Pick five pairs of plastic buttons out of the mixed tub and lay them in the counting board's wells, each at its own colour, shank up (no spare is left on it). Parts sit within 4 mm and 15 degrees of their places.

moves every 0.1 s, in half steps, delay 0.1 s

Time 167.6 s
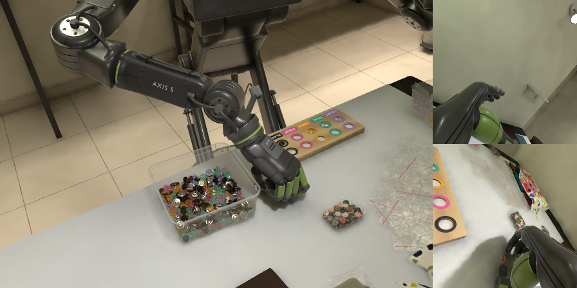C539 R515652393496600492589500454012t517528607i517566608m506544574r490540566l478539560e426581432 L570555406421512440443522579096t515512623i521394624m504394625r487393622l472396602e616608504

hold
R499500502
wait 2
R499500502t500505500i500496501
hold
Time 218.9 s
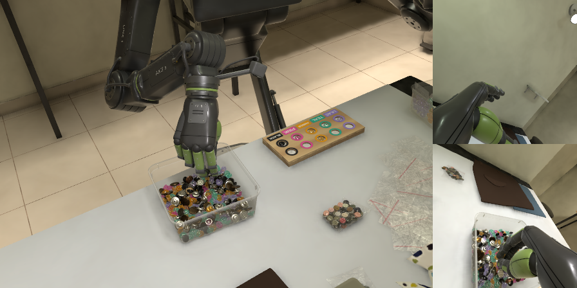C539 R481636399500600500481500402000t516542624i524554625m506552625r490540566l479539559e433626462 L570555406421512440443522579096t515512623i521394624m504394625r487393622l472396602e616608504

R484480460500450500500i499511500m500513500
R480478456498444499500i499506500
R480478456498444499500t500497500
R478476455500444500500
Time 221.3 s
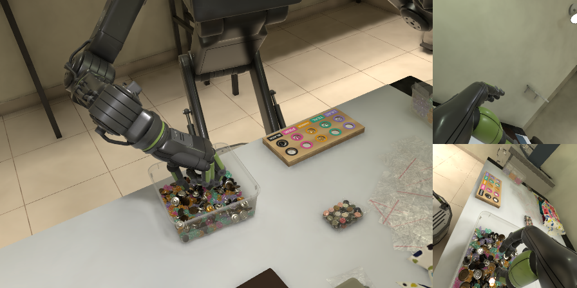C539 R475639392500600500598500519028t515525624i524568625m506568625r490540566l479539559e420607448 L569555406421512440443522579096t515512623i521394624m504394625r487393622l472396602e616608504

R501508514500464500500
R499504509500482500500
hold
hold
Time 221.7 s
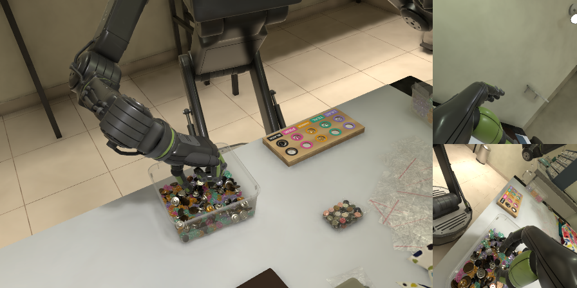C539 R476641395501600500589499545028t515525624i524568625m506568625r490540566l479539559e424606445 L569555406421512440443522579096t515512623i521394624m504394625r487393622l472396602e616608504

hold
R502506501t500506500i500496500m500495500
R503516502
R502520504t500506500i500495500m500495500
R501518503t500504500i500495500m500495500
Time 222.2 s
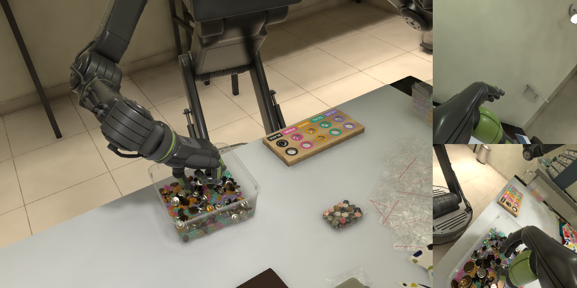C539 R476643395500600500589499545020t515529624i524565625m506565625r490540566l479539559e424606445 L569555406421512440443522579096t515512623i521394624m504394625r487393622l472396602e616608504

R499514502t500504500i500495500m500495500
R500510500t500504500i500495500m500495500
R500506500t500505500i500495500m500495500
Rt500505500i501500500m500495500
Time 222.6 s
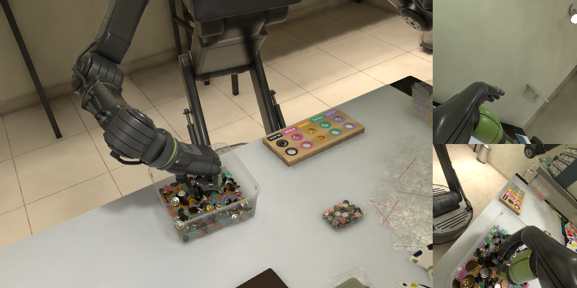C539 R476646395500600500589499545009t515534625i524559625m506558625r490540566l479539559e424607446 L569555406421512440443522579096t515512623i521394624m504394625r487393622l472396602e616608504

Rt500505500i500501500m500495500
R498502503t500502499i500498500m501500500
Rt501505498i499495499m500500499r500500499l500500499
Rt501506498m500499499r500500497l501500497
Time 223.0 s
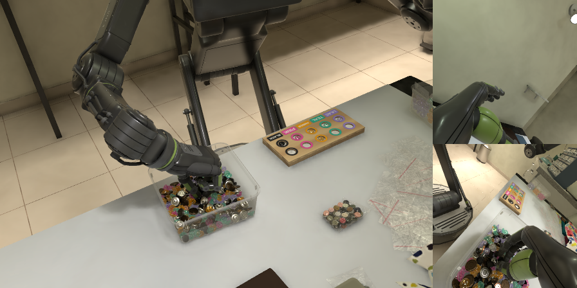C539 R476646395500600500589500545002t515538625i524558625m506553625r490540566l479539559e424607446 L569555406421512440443522579096t515512623i521394624m504394625r487393622l472396602e616608504

R499494502t501507498i499495499
R499486502r500500497l501500497
R499474502t501504499r500500497
R499464502t501502500i499496499l500501498
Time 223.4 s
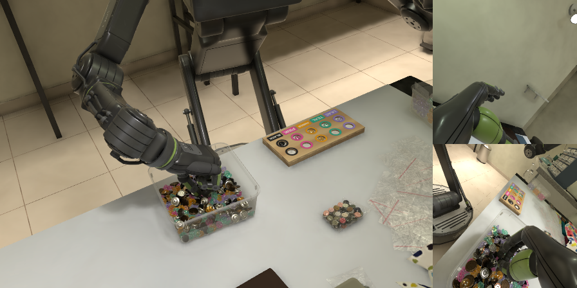C539 R476646395500600500589500545000t515541624i524556626m506553624r490540563l479539556e424607446 L569555406421512440443522579096t515512623i521394624m504394625r487393622l472396602e616608504

R501462503r499501498
R501464503t501503499
R499476502499500502500t501504499m500499500
hold
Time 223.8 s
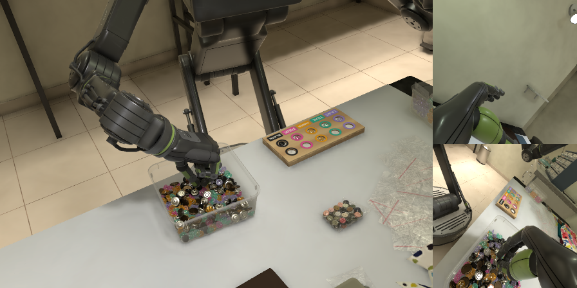C539 R476638395500600500589500545000t514540624i524556626m506553624r490541560l479540554e424605444 L569555406421512440443522579096t515512623i521394624m504394625r487393622l472396602e616608504

hold
hold
hold
R518486501490500497500t501505499i499495499m500499500r500501500
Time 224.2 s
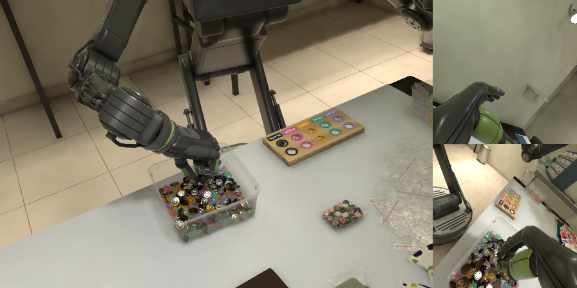C539 R476637395500600500589500545000t514540624i524556626m506552624r490541560l479540554e424605444 L569555406421512440443522579096t515512623i521394624m504394625r487393622l472396602e616608504

R540474503481498493500
R565462504471498490500
R586458504470500487500t502506498m500498499
R598470507479500488500
